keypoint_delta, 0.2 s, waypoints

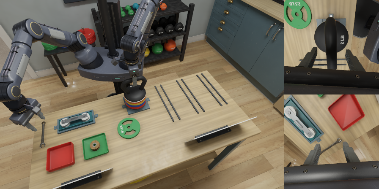R -506 654 379, 0 100 0, -23 0 -97, 54. L -67 643 644, 0 100 0, -22 0 98, 69. Base. Camera 874, -2 77 64, 100 3 0

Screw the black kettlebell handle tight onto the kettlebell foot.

R500500500 L500465502499499506501499493 B500500500
